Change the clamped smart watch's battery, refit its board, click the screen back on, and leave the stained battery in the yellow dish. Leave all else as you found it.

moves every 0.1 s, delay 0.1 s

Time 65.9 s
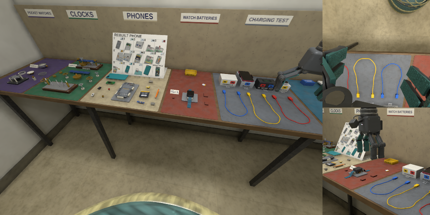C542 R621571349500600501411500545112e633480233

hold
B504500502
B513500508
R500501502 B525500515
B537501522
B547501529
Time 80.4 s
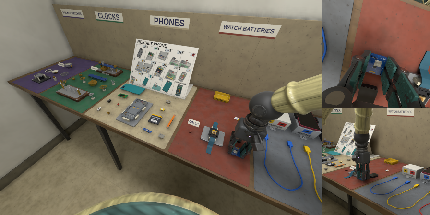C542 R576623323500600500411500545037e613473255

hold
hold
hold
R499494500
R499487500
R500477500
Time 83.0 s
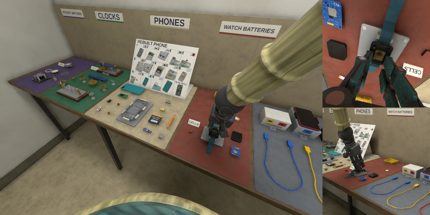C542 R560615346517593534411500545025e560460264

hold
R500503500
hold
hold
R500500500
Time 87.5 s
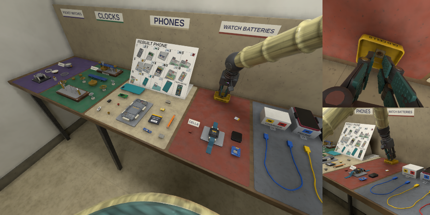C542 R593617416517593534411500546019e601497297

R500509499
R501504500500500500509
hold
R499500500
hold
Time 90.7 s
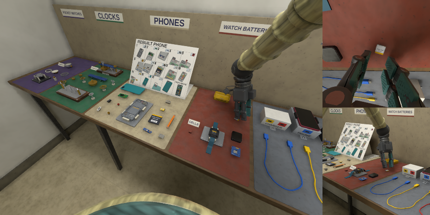C542 R601618368525593472576500565034e567484297

hold
R501503500500498500496
R501507500500496500500
R500508500
R500506500
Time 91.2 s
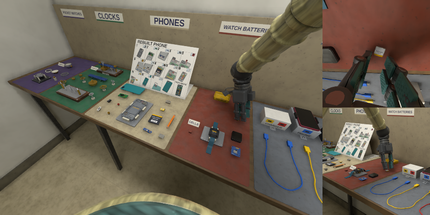C542 R601620368525593472574500567030e567485298

R500505500
R500504500
R500502500
hold
hold
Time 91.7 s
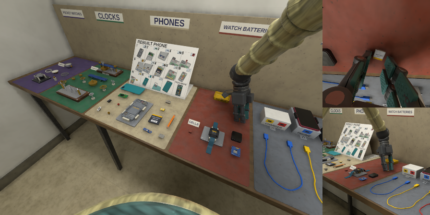C542 R601622368526593473573499568030e567486299

R500499500
R499498500500501500493
R499498500
hold
R500499500
R500499500500500500494
hold
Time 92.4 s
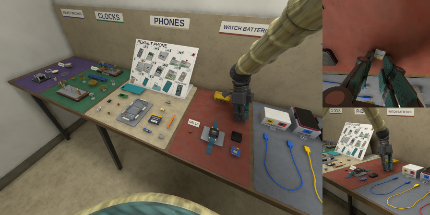C542 R601621368525593473574500567023e566486299

hold
hold
R500494500500500500496
R500487499500499500500
R496481498500496500500
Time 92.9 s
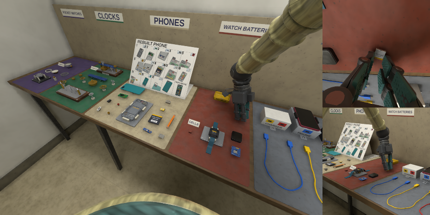C542 R601620368526593473574499567019e566485298

R492479496500492500500e498486484
R487483492500483500500e497483481
R482490489499473501500e493481479
R479494488499469500500e492481478
R477496488500468500500
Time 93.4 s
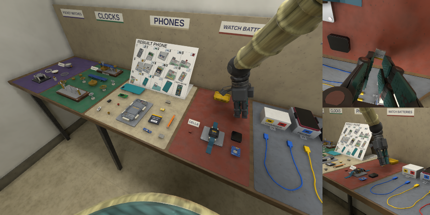C542 R594611365533593482548500588019e563477290

R477497487500468501500
R477496487500468501500e498483476
R477496487500469500500e501484476
R477496487500469500500e503485476
R477497488500468501500e506487476
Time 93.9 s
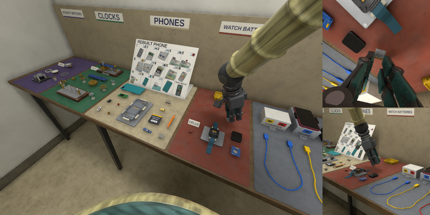C542 R582609358538592504489500599019e561467277

R476497488500468501500e509488477
R476496487500468501500e512489477
R477496487500468500500e515491478
R477497487500469500500
R477498488499470501500
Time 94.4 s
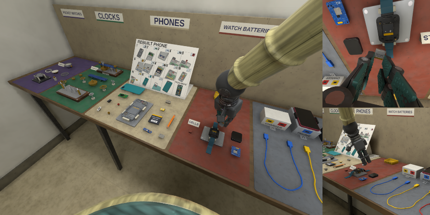C542 R568608351529592525433500574019e565461264

R480502490499473501500
R485508492500478501500e513501497
R491513495500488500500e501503505
R496513498e492503509
R499508500e493502507
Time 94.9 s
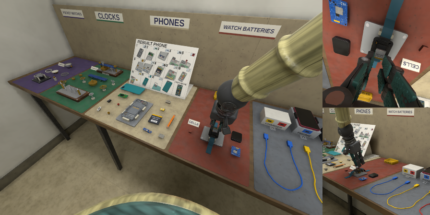C542 R560611346517593534410500544019e570459260

Re497500502
hold
hold
R500501500
R500503500
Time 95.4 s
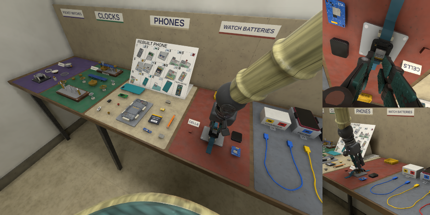C542 R560612346517593534410500545019e568460261

R500504500
R499504500
R499504500
R500504500
hold
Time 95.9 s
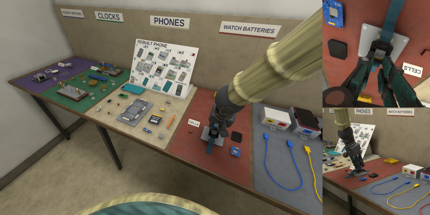C542 R560614346517593534410500545019e566460263

hold
R500501500
R500500500500500500510
R500500500500500500507
hold
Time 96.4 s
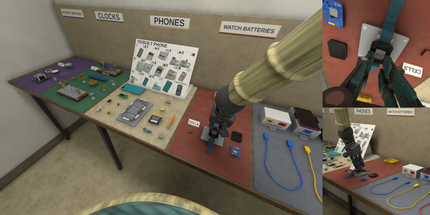C542 R560614346517593533410500545028e566460263

R500499500
R500498500
R500494500
R500489499500500500520
R504485495498500501500
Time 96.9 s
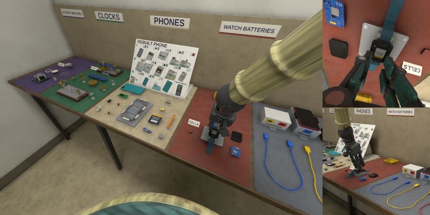C542 R560613346517593534411500545026e567460262

R508484488495500503500
R516490479491500505500e565508479
R521497471487500506500
R523500467485500507500
R524501467485500508500
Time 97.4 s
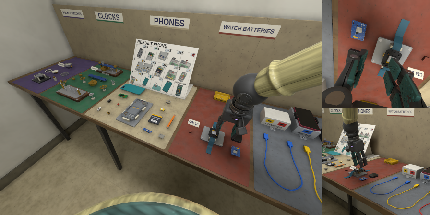C542 R567607336510598519410500545046e595463252

R521504470486500507500e555524483
R516509476488500505500e539521492
R509518487493500503500e518514505
R504525495e503508516
R501522499e497504517
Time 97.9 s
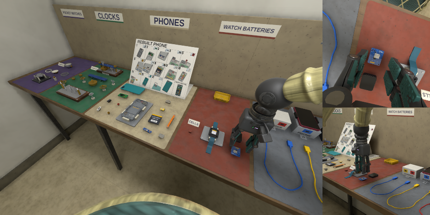C542 R576613324499600500410499545046e620474245

R500514500e497503513
R500507499e498501506
Re499500502
hold
hold
hold
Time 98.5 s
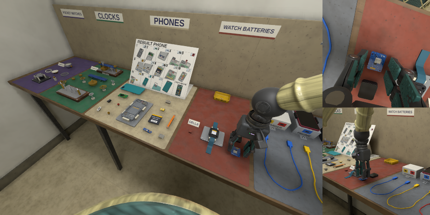C542 R576619323500600500410500545046e619475251

R499503500
R499507500
R499508500
R500507500
R500505499
hold
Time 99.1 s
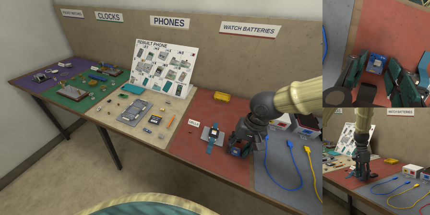C542 R576622323500600500410500544046e618476253

hold
R500500501500500499484
hold
R499500500500500500500
Re505503498
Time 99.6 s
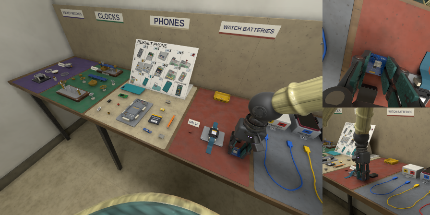C542 R576623323500600500410500545033e617476254

R500498500
R500493500500500500495
R499485500
R499475500
R498469503
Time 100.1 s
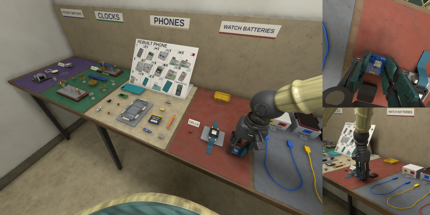C542 R576619323500600500410500545034e618475251

R491475511e499497494
R481486520e493500513
R472496532e482501531
R467500538e477503540
R470504534e479505537
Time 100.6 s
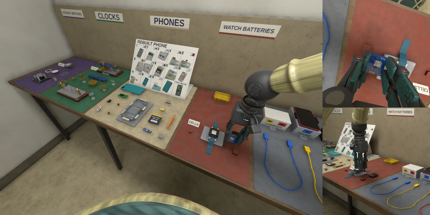C542 R568609332500600500411500545033e614474253

R477508525e484506530
R487512514
R495513506
R499509501
hold
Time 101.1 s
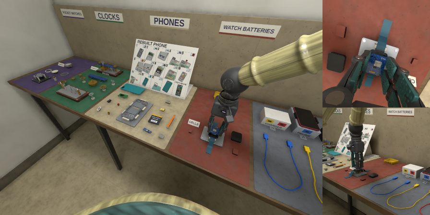C542 R558614343500600500411500545033e607476268

hold
hold
R500501501
R500502500
R500503500500501500500
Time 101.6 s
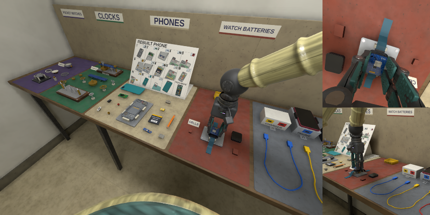C542 R558615344500600500411500545033e606477268

R500504500
R500504500
R500503500
R500502500
R499501500500500500510
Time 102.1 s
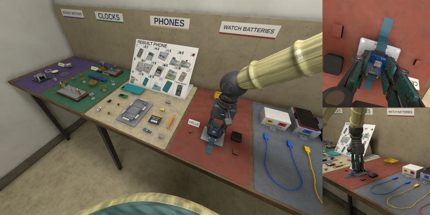C542 R558616344500600500411500545034e606477269

hold
hold
hold
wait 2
R500494500
R502487500500500500512
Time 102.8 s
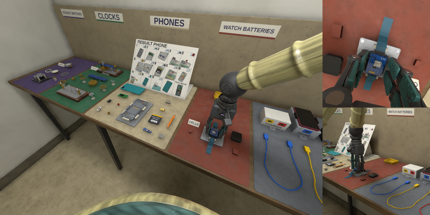C542 R558617344500600500411500545044e606477270

R509484499
R518485499e517500483
R533491498e525505481
R545497498e529508480
R546501497e528509481
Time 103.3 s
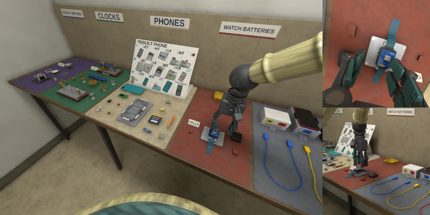C542 R567610343500600500411500545056e613477262

R540503498500499500500e523509485
R527512498e514509496
R515520499e506508507
R506521500e501506511
R501515500e498504510
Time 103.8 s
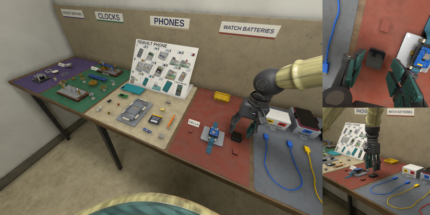C542 R585615342499600500410499545056e624482257

R499508499e498502506
Re498501502
hold
hold
hold
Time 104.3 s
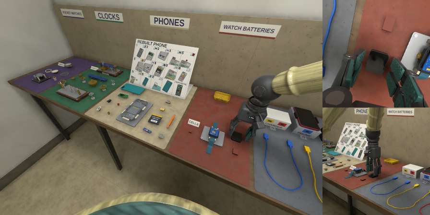C542 R586619342500600500410500545056e623483259

hold
hold
R499500501
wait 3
R499504500
R499508500
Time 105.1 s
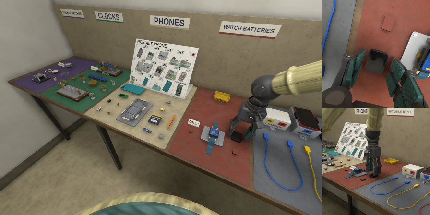C542 R585619342500600500410500545056e623483259

R499510500
R500509500
R500506500
R500503500
hold
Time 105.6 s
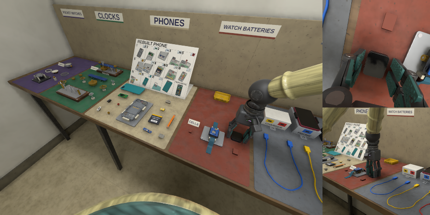C542 R585624342500600500410500545056e622484262

hold
R500500500500500500480
hold
hold
hold
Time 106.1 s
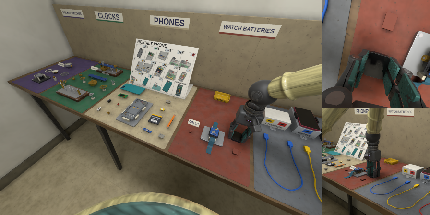C542 R585624342500600500410500545042e622484263

hold
hold
R499500500500500500490
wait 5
R500494500e502499497
R500488500e503497492
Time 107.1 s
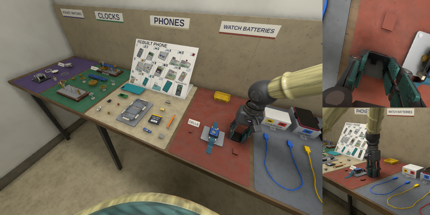C542 R585624342500600500410500545042e622484263

R500478500e502494486
R499470500e501492482
R494470500e498491485
R487477500e494492493
R476488502e486492504
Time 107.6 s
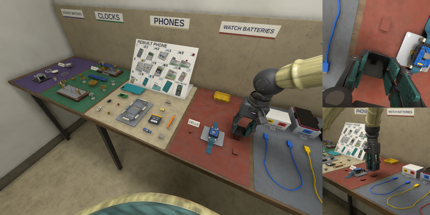C542 R584612342500600500411499545042e623481256

R465496502e479492513
R457500502e475493518
R455500503500500500500e474494519
R464505502e478497518
R475510501e485500516
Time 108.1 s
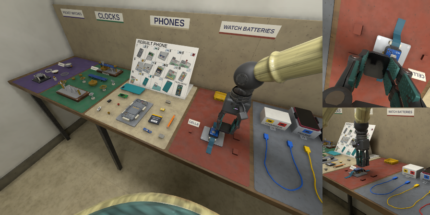C542 R565609343500600500411500545042e611476262

R487512501e492502513
R496511501e497503509
R500506500e500503504
Re500501501
hold
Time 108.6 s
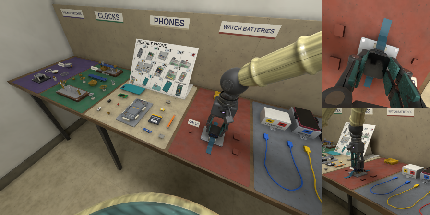C542 R558614344500600500411500545042e606476268

hold
R500502500
R500504500
R499505501
R499505501
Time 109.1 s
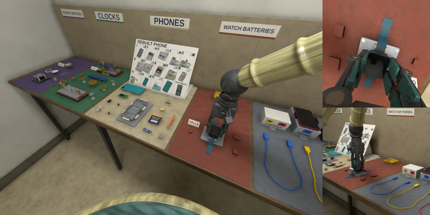C542 R558615344500600500411500545042e606477268

R500505500
R500504499
hold
hold
R499504500
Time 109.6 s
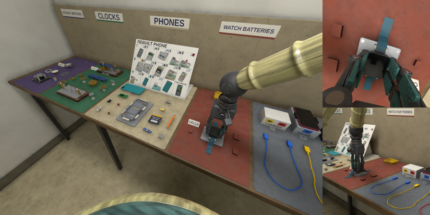C542 R558617344500600500411500545042e606477270

R499506500
R500507501
R500509501
hold
R499508501
hold
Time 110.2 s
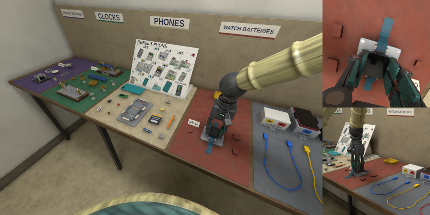C542 R558617344500600500411500545042e606477271

hold
R499504501
R499501501500500500518e501501500
R499500501e502501500
Re501501500
hold
R500498499
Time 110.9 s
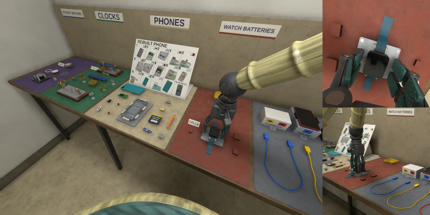C542 R558617344500600500411500545060e606477270

R500494500
R499487499500500500520
R497476495
R495466490e504488475
R492464484e504487471
